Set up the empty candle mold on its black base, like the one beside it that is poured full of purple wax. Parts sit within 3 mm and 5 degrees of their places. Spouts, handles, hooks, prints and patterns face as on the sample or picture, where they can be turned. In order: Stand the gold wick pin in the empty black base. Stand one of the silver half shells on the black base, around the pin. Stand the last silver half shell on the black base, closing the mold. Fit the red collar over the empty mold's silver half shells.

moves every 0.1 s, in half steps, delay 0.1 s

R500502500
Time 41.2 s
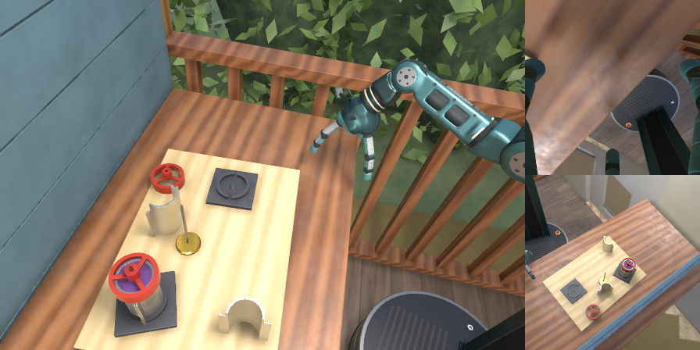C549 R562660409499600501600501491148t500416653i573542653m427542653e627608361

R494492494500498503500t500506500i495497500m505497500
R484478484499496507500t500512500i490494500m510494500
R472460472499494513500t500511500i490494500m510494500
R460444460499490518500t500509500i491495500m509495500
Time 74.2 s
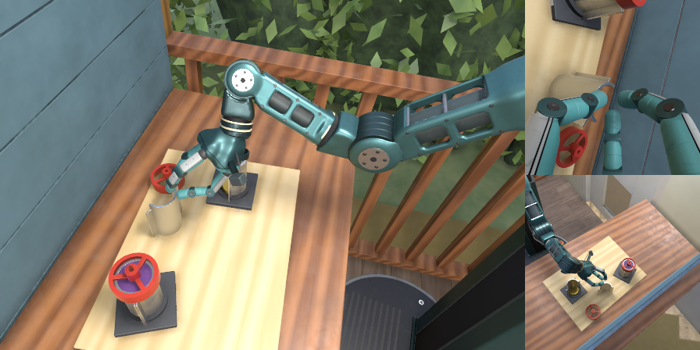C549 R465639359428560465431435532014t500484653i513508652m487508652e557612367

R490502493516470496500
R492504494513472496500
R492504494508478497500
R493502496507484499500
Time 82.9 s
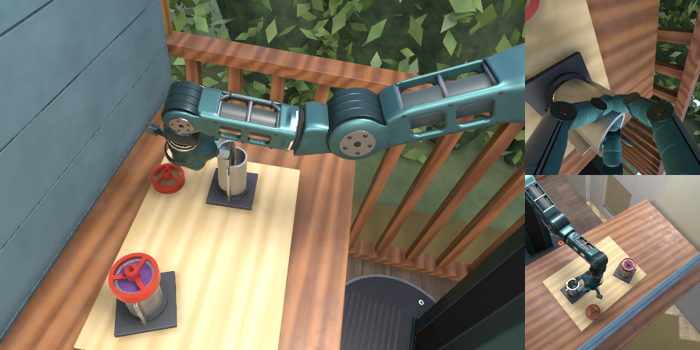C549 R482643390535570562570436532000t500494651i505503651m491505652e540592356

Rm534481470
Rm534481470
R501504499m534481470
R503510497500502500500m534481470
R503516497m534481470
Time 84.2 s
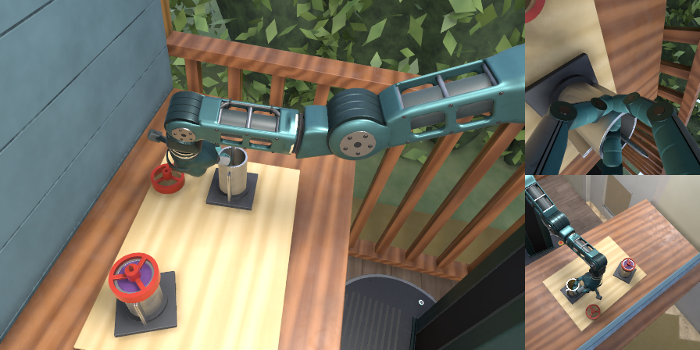C549 R482648390536571561571437532000t500494651i505503651m491505652e540593356

Rm534481470
Rm534481470
R500502500m534481470
Rm534481470
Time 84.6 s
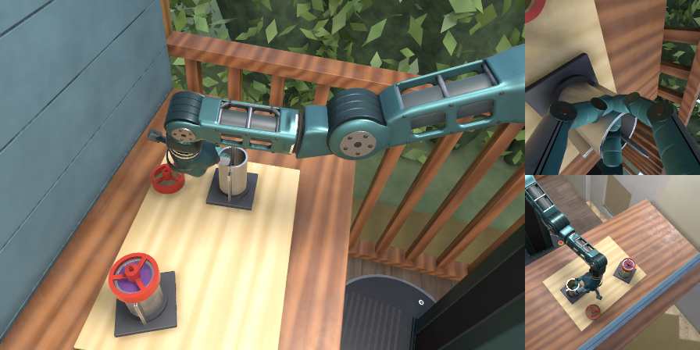C549 R482648390536571561571437532000t500494651i505503651m491505652e540592356

Rm534481470
Rm534481470
Rm534481470
Rm534481470
hold
Rt500525481i470483471
Rt500518487i478487481m525485481
Rt500504497i494497496m508495496
Rt500497500i503502501m499500500
Rt500496500i503502501
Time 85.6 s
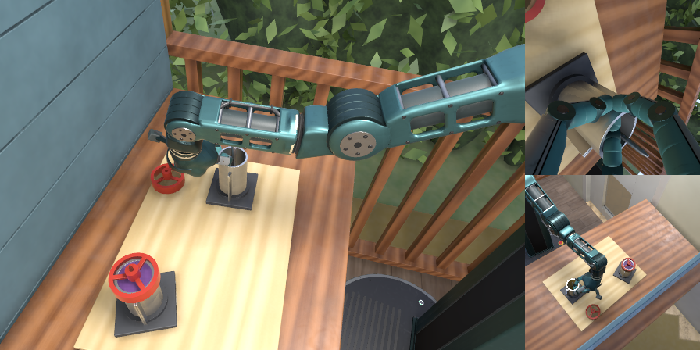C549 R482648390536571561571437532001t500493651i506504651m490506653e540593356

Rt500496499i504502500m499501499
Rt500497500m499501499
Rt500495501i505503500m496502500
Rt500495501m496502500
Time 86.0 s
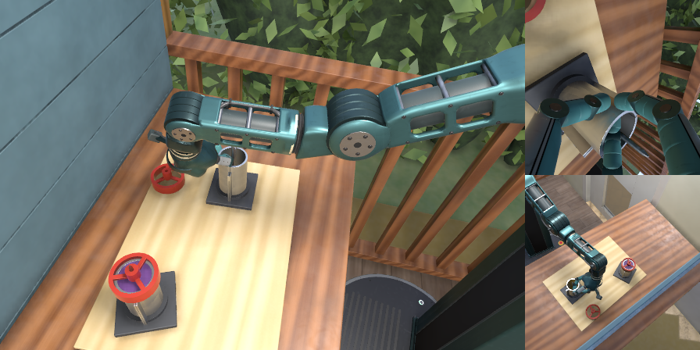C549 R482648390536571561571437532008t500488651i510506651m488507652e540593356

Rt500496501i504502501
Ri502501501m498501500
hold
hold
R497482500i499500500
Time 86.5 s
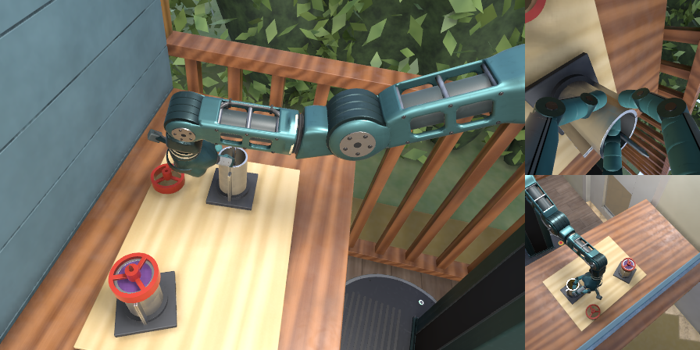C549 R482648390536571561571437532017t500484652i514508652m485509652e540593356

R493462499
R489450497m501500500
R486448500499502501500m502499500
R483462500496504507500
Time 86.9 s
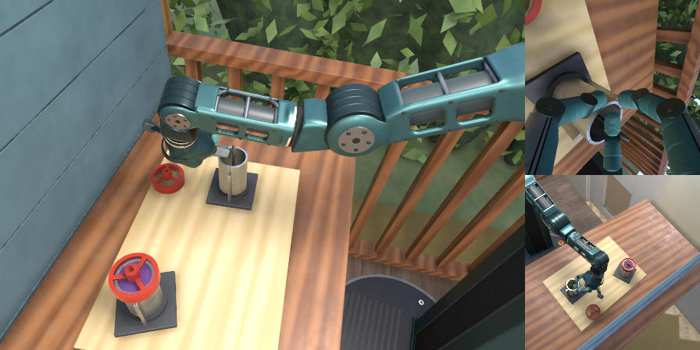C549 R480640390535571561571437532017t500484652i514508652m485509652e539590356

R483482503493506513500
R482500504490510518500
R482512504486512523500
R479516504484514527500
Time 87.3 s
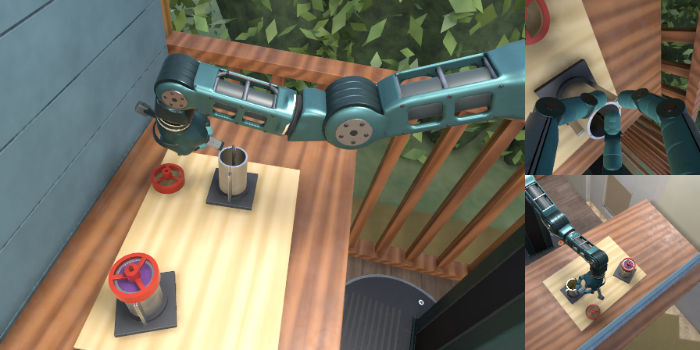C549 R476636390531578554579447531015t500484652i514508652m486508652e538588358

R477516503484514530500
R476518504484514530500
R477518503483514528500
R479518504482516530500
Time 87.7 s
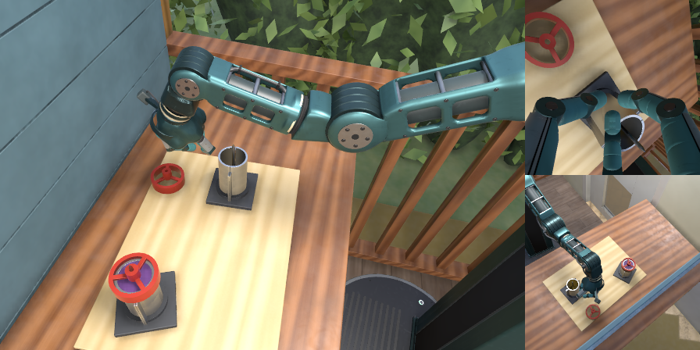C549 R471640391518589542591469527015t500484652i514508652m486508652e541593361

R479518504483516531500
R477518506484514530500
R477518503484514530500
R477518503484514530500
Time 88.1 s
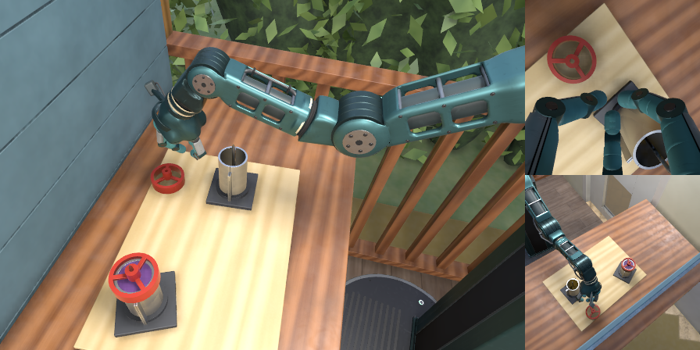C549 R466643391501596529598493519015t500484652i514508652m486508652e545600364

R479520504483514528500
R479520504482514530500
R479520504483516531500
R479520504484516530500
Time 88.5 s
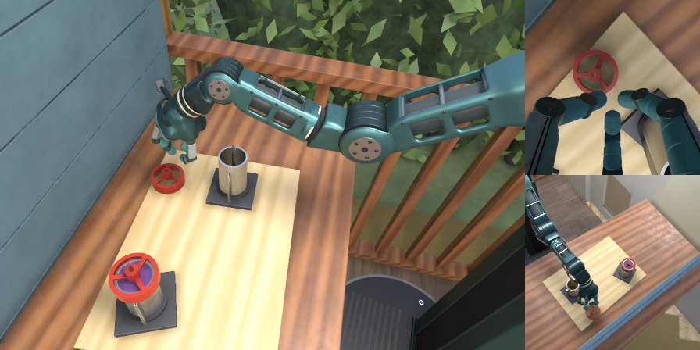C549 R460647392482597517598517507015t500484652i514508652m486508652e550606367

R477520503484514530500
R479520501484512527500
R482518501486512525500
R486514503489510520500
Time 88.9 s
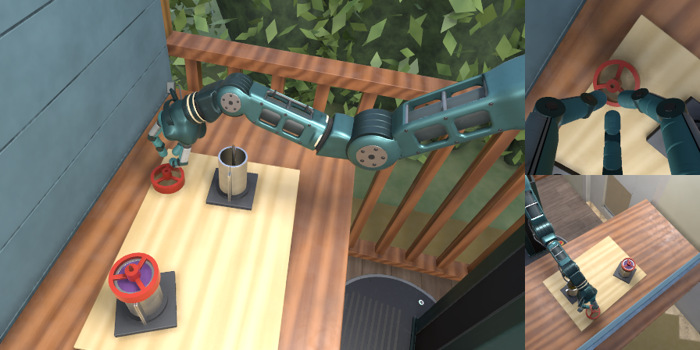C549 R455651392464593509593537494015t500484652i514508652m486508652e555611367

R490510501492508514500
R494506500496504510500
hold
hold
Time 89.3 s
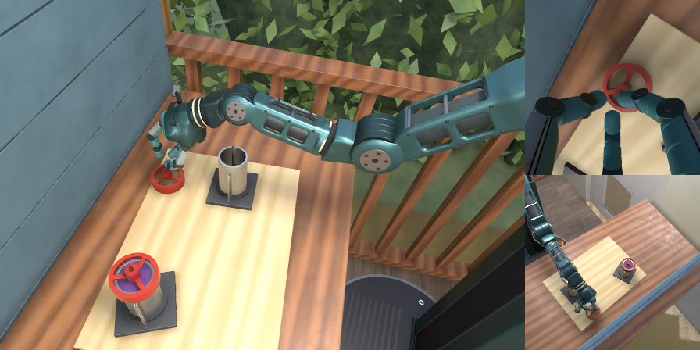C549 R453652392455589506588546488015t500484652i514508652m486508652e558613367

hold
R493514501t500497500i503502500m497502500
R486524503t500491500i508505500m492505500
R483530503500498500500
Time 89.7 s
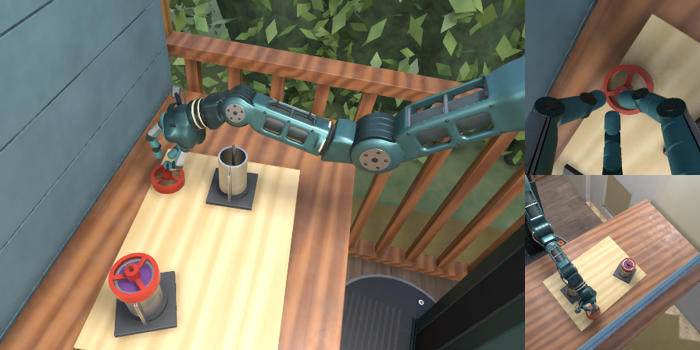C549 R452654392455589506588546488019t500482652i515509652m485509652e557613368

R486530503
R492532503
R496532501
R497530500
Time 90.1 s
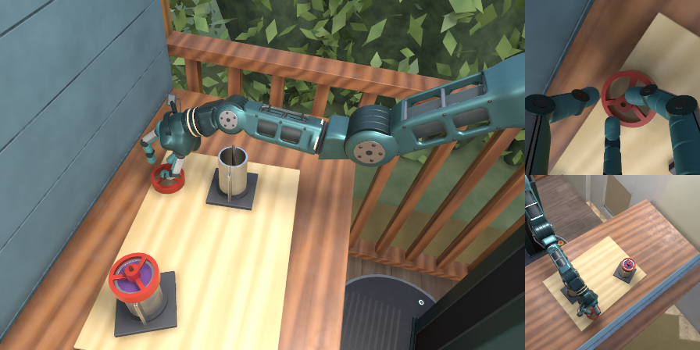C549 R450660393455589506588545488033t500475652i521512652m478513652e554609369

R499526499
R500516500
R500508500
hold
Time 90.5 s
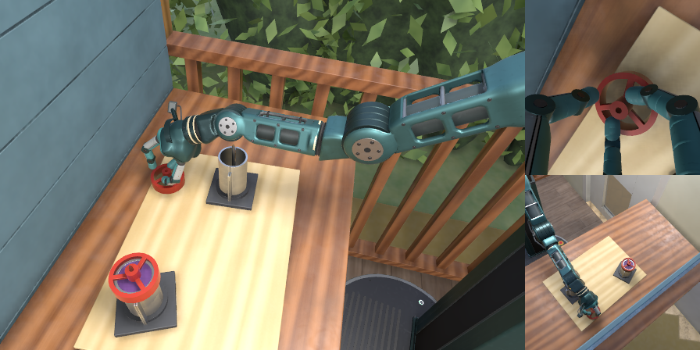C549 R449664393455589506588546488034t500475652i522513652m478513652e553608369

hold
Ri491495500m508495500
hold
Ri492495500m508495500
Ri493496499m508495499
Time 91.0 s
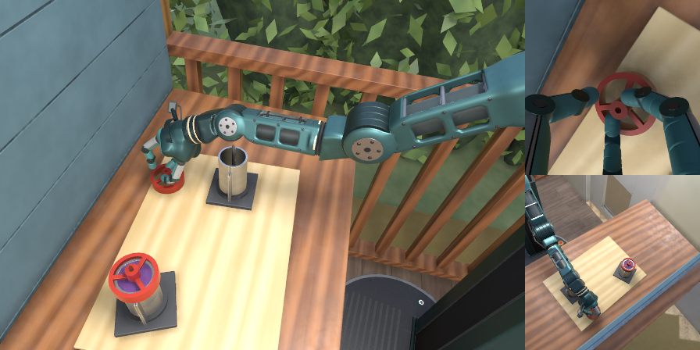C549 R449664393455589506588546488026t500475652i517510653m483510653e553608369

Ri489494497m510494498
Ri487493496m511494498
Ri486492494m513493496
Ri483490491m516491492
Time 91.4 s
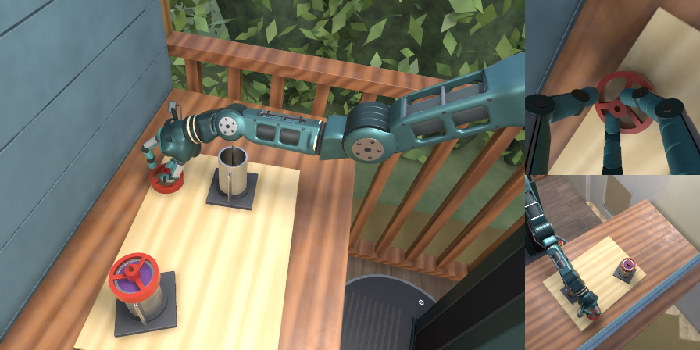C549 R449664393455589506588546488025t500475652i516509655m484509655e553608369

hold
hold
R500484500500498500500
R503460500500496500500
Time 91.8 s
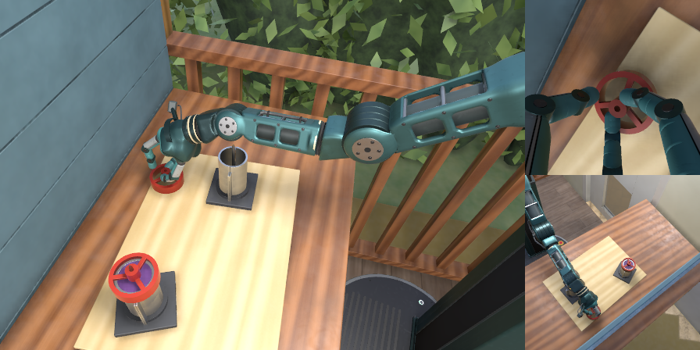C549 R450664393455589506588545489024t500475652i516509655m484509655e553608369

R514442500500486500500
R527438499500476500500
R535434499500468500500
R538432496500464500500
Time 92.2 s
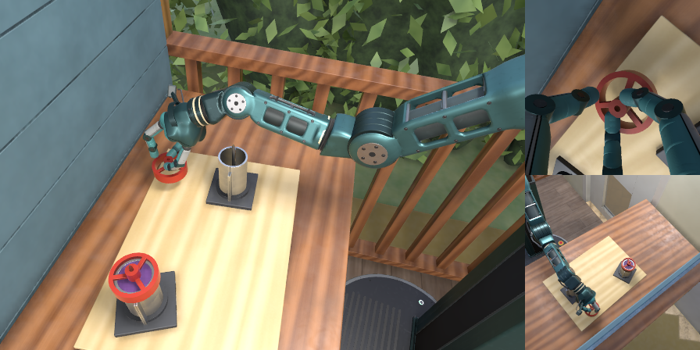C549 R453651392454589500589546500024t500475652i515509655m484509655e557612370

R538432496500462500500
R538434496500460500500
R540434497500460500500
R540438497497462500500
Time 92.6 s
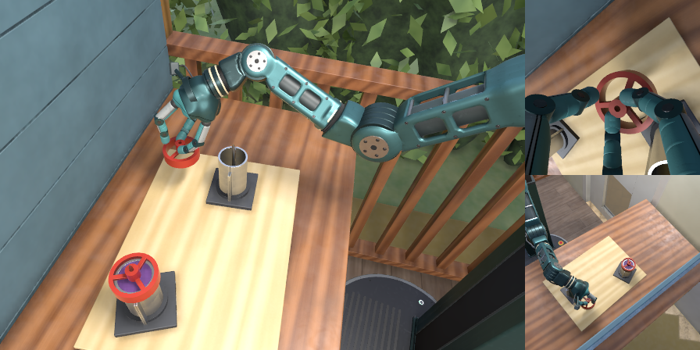C549 R462637391456589488585546525024t500475652i515509655m484509655e560613375

R540442497497462500500
R540450497499462499500
R540456497500462500500
R540464494499462499500
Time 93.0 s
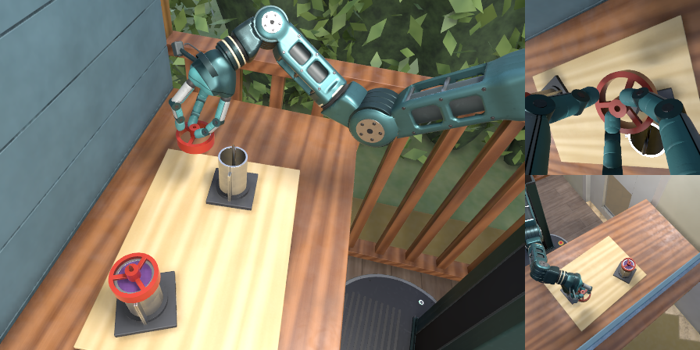C549 R471625390461589476575546548024t500475652i515509655m484509655e559609381

R540474494499462499500
R541482496499460499500
R542492497500462497500
R541498496500462497500
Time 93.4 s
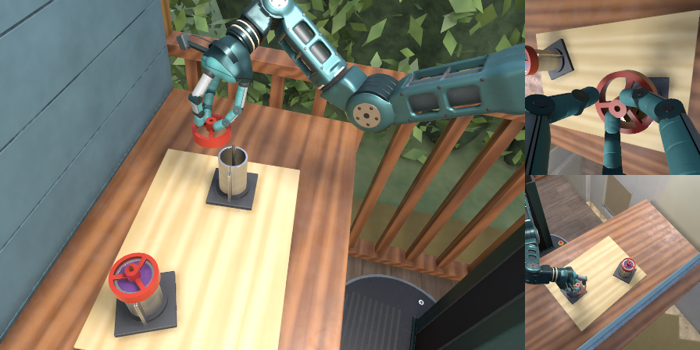C549 R480619388470589466559546567024t500475652i515509655m484509655e558605387

R540504494500464500500
R535506496500468500500
R527516496499476499500
R520524497499482499500
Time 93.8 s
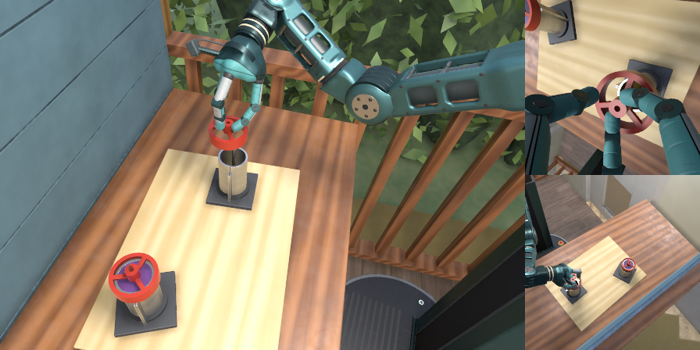C549 R488620387479589460540545580024t500475652i515509655m484509655e558602389

R511532497500490497500
R503532500
R500524500
hold
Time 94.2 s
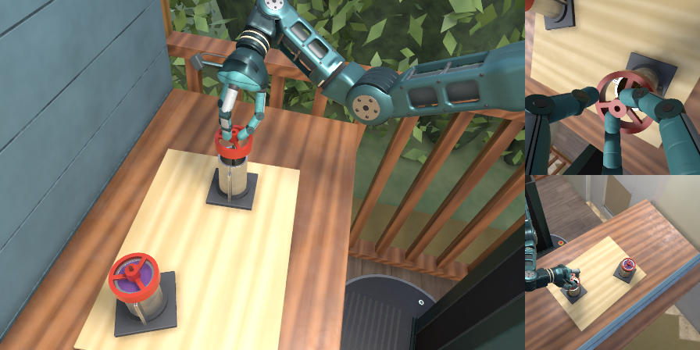C549 R491626387483589458536545582024t500475652i515509655m484509655e558603389

R500502500
hold
R500502500
R499508499499500501500
R499516499496500501500
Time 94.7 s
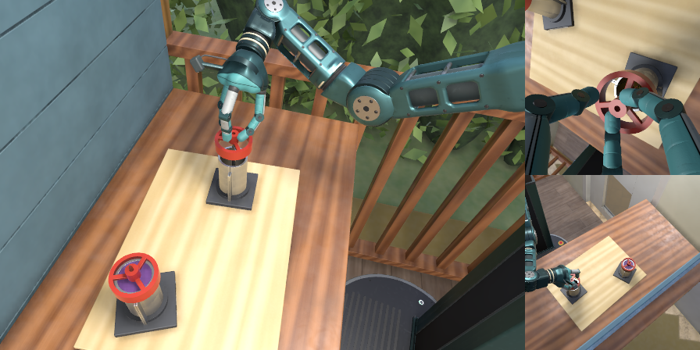C549 R491627387483589458536545582024t500475652i515509655m484509655e559603389

R500520500
R501520501
R500522500
R500522500
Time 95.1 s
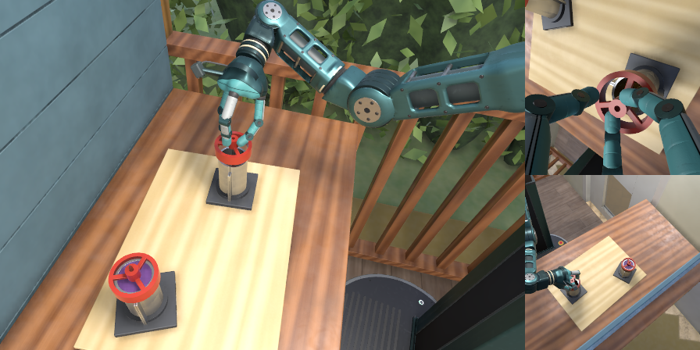C549 R490631387482588457536547581024t500475652i515509655m484509655e559604389

R500520500
R499520501
R500520500
R500520500
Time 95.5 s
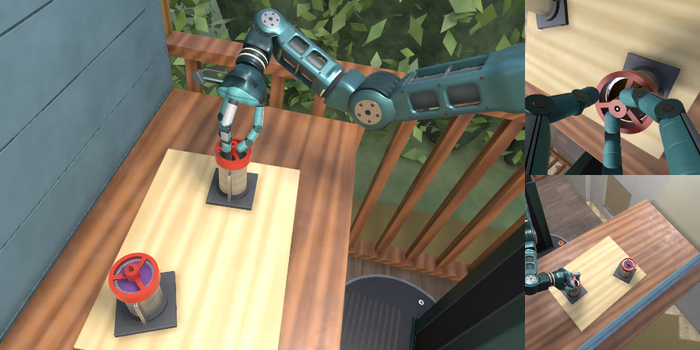C549 R490635387482588457536547581024t500475652i515509655m484509655e560605389

R500524500
R500526500
R500526500
R500528500
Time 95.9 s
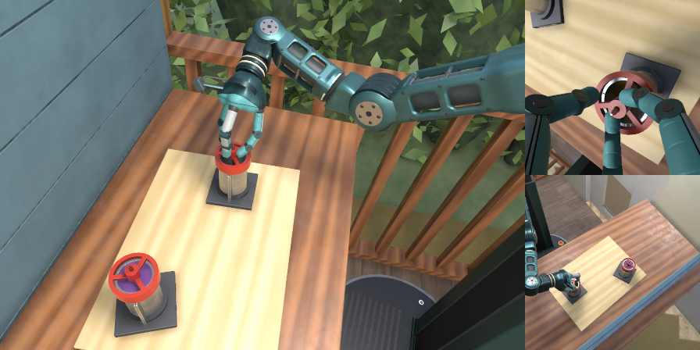C549 R490638387482588457535547581024t500475652i515509654m484509655e560606389

R500532500i495497496m507496495
R500536500i494496495m508495495
Ri492495495m511494494
Ri491495496m516491492
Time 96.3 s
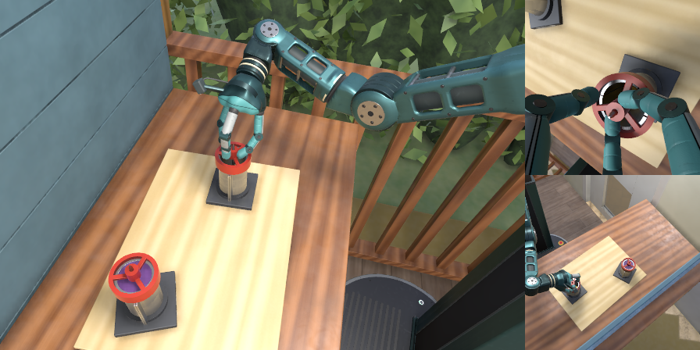C549 R490640387481588457535547581024t500475652i514508651m482510654e560605389

R503518500i491495499
R504508499i492495500m515491493
R501500499
R501494499
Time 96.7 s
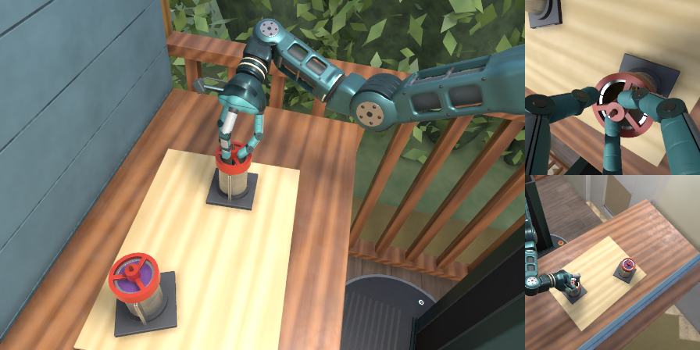C549 R490639387481589457535547581024t500475652i514508653m482510654e560606388

Ri498499499m508496498
Ri496498498m511494497
R501498499i494496496
R500500500i491495495
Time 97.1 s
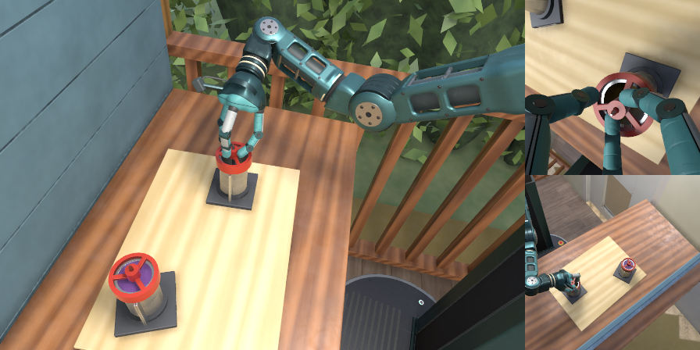C549 R490638386482589457536547581026t500475652i515509654m483510655e560606388

Ri488493493
Ri485492492m511494496
hold
Ri497498499m506497498
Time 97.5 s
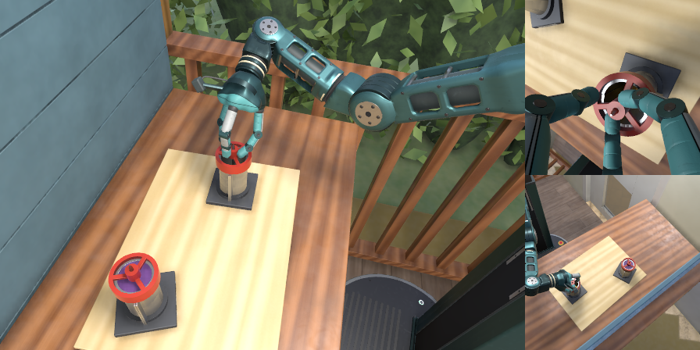C549 R490638387482588457536547581025t500475652i514508653m482510656e560606388

Ri501501500m501499499
Rt500499500i502501500m500500499
Rt500498500i502501500m499500499
Rt500497500i502501500m499501499
Rt500496500i503501500m498501499
Rt500495500i508505499m494503498
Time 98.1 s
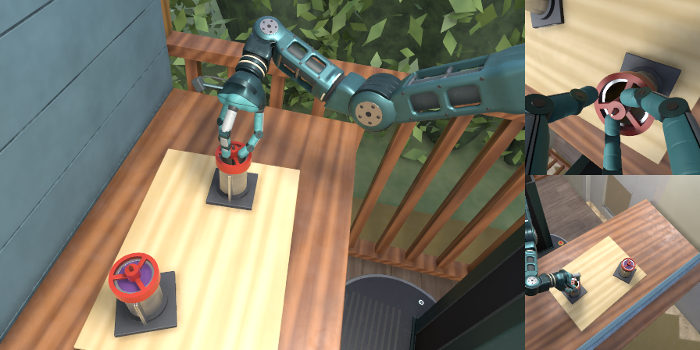C549 R490638386482588457536547581030t500473652i517510653m480511655e560606388

Rt500497500i507504499
Rt500500501m496502498
Rt500503500i502501500m499501499
Rt500504500
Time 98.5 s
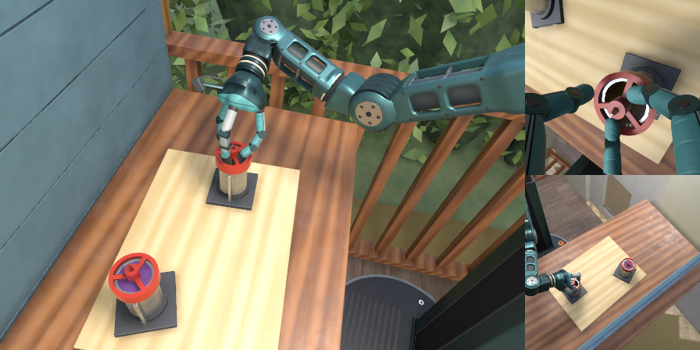C549 R490638387482588457536547581041t500469652i523514652m476514653e560606388

Rm501500500
hold
hold
R500484500t500497500i502501500m498501500
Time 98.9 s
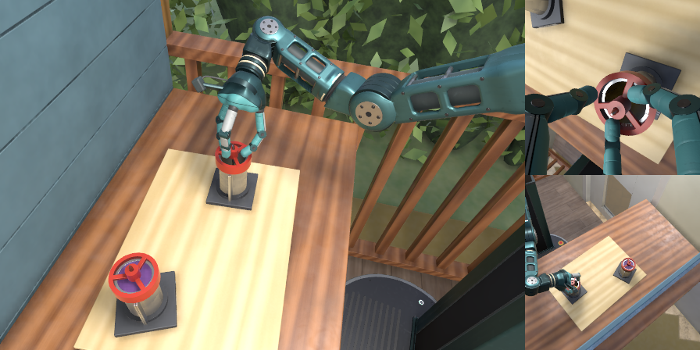C549 R490638387482588457536547581039t500473652i524514652m476514653e560606388

R501464501t500491500i507504500m493504500
R504452510t500487500i511506500m489506500
R509450517
R511454528
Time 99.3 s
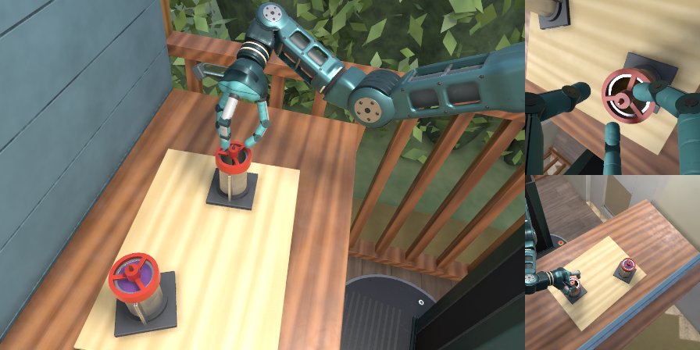C549 R491630388482589457536547581057t500462652i531518652m468518653e560604389

R516460538
R514468534
R511478525
R504490513
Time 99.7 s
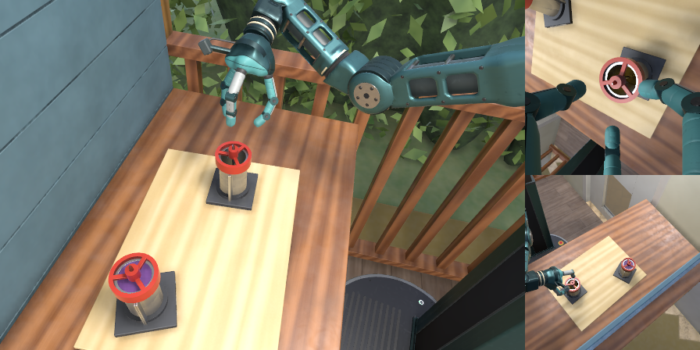C549 R494622395482588457536547581064t500459652i535520652m465520653e560600394

R501498504
hold
hold
R497512492499506501500t500503500i498499500m503498500
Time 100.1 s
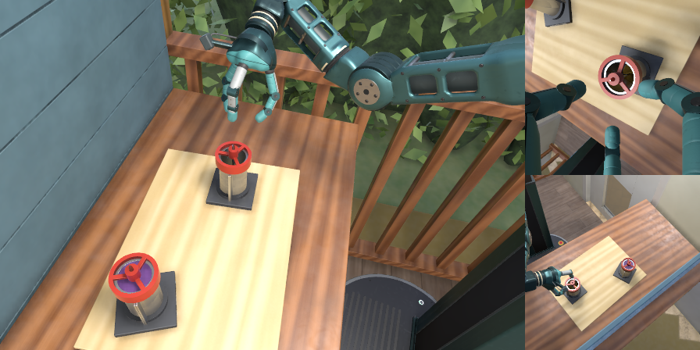C549 R494621396482588457536547581064t500459652i535520652m465520653e559599396

R494520483497514503500t500508500i493496500m508495500
R493528476494520503500t500512500i490494500m511494500
R491532472494522506500t500512500i490494500m511494500
R490536470494522506500t500503499i496497499m505497498
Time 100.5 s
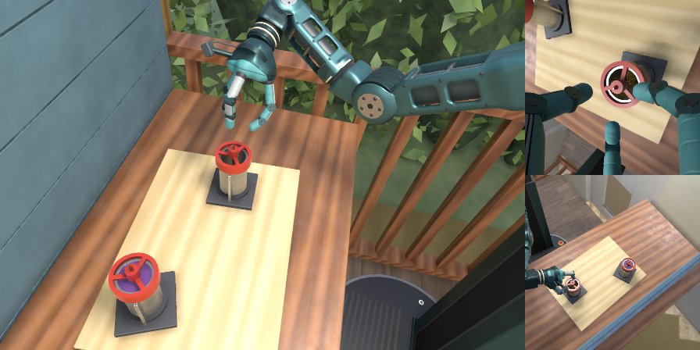C549 R493625392476587457543550575046t500469652i528516652m473516653e562605393

R490536473493522504500t500513495i484491493m517490492
R491538480494518503500t500503500i497498500m502499500
R494542486497512503500t500508498i491495497m509495497
R497542492499506501500t500496503i505503504m494504504
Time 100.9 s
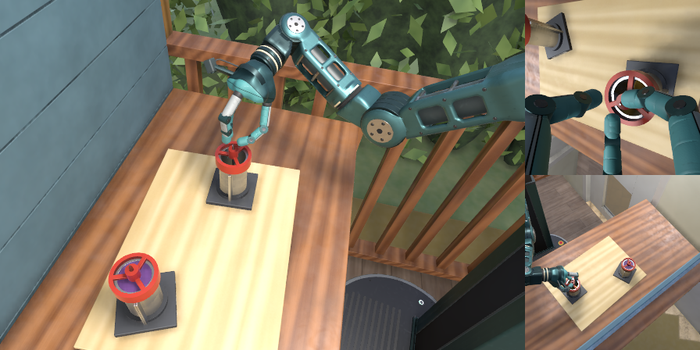C549 R491632387467584458552554566025t500478651i518510650m483510650e568614386

R500536497i504502502m495503502
R500522500t500496502
hold
hold
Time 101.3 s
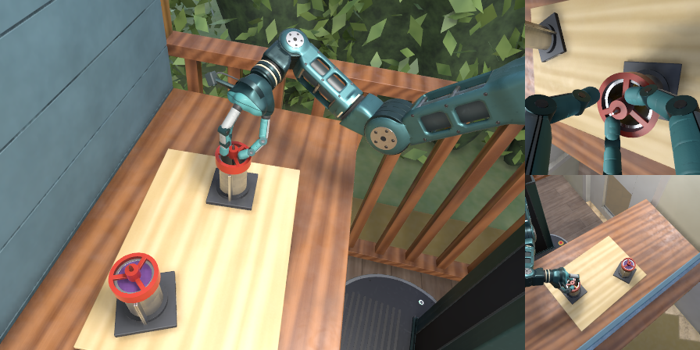C549 R490638386466584458553554565033t500475653i521512652m479512652e570617384

hold
Ri491495501m508495501
hold
Ri492495500m508495500
Ri492495498m508495498
Ri488493495m512493496
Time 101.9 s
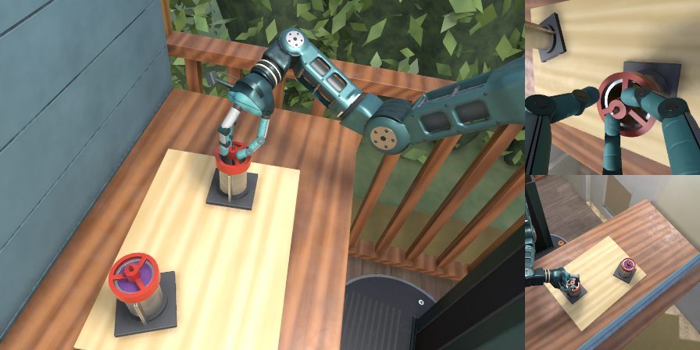C549 R490638386466584458553554565026t500475653i517510654m483510654e570617384

Ri485491493m514492494
Ri484491492m516491493
Ri483490491m517490491
hold
hold
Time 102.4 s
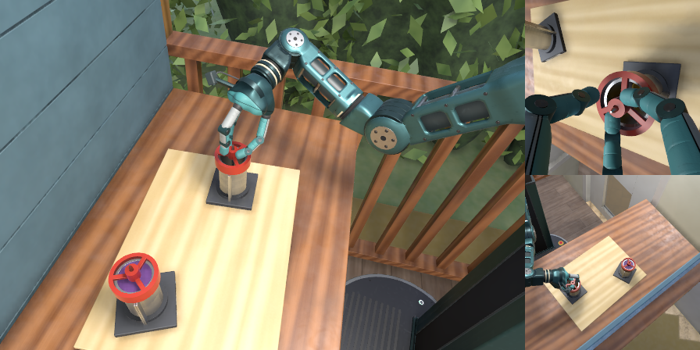C549 R490638386466584458553554565025t500475653i516509654m484509654e570617384

hold
hold
R499502499
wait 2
R499508499
R499516499
R500522497
R500526497
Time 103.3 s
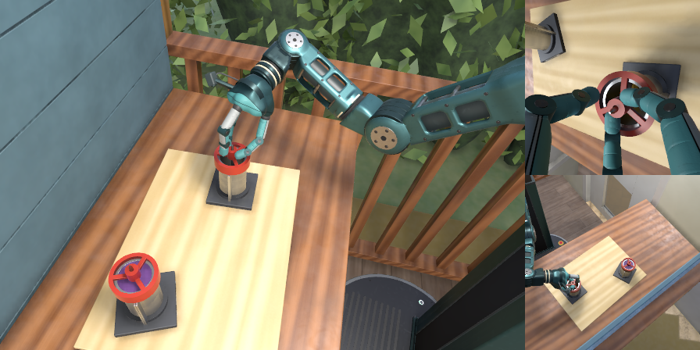C549 R490639387466584458553554565024t500475653i516509654m485509654e570617384

R499530496i495497498m504498498
R497534497i492495496m506496497
R496532496i488493494m508495496
Ri485492493m511493495
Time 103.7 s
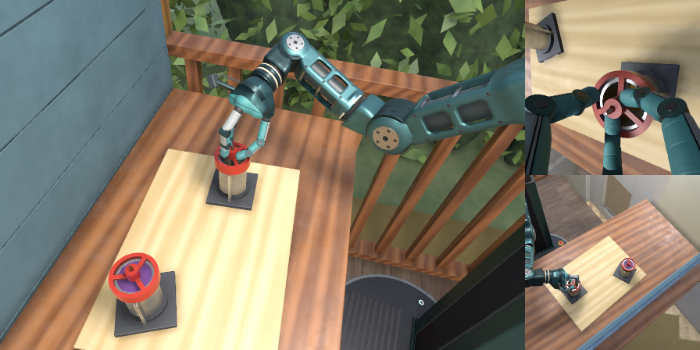C549 R491641387465584458553554565024t500475653i516509653m485509653e570617384

Rm514492494
Ri486492494m513492495
R497520494i490494496m510494496
R497514494499500499500i496498499m503498499
R496510493i501500500m499500500
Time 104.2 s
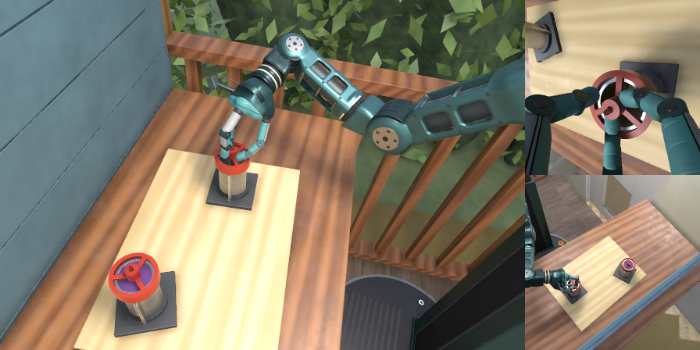C549 R491641387465584458553554565023t500475652i515509653m485509653e571617384

R497506494t500498500m499501500
R497502494t500497500i501501500m498501500
R499502496t500497500i502501500m498501500
Rt500498500i502501500m498501500
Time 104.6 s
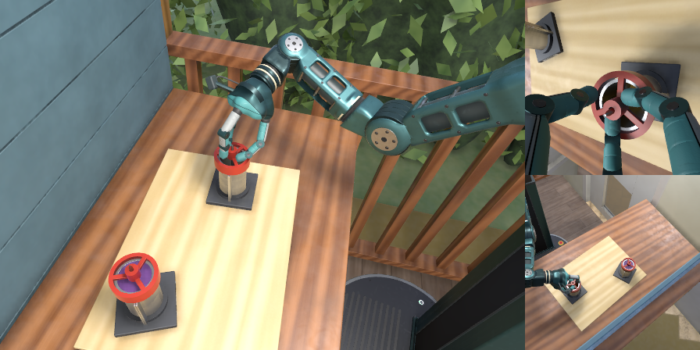C549 R490641386466584458553554565028t500473653i517510653m483510653e571617384

R500502497t500501500m498501499
Rt500502500i501501499
Rt500503500
hold
R500500500m500500501
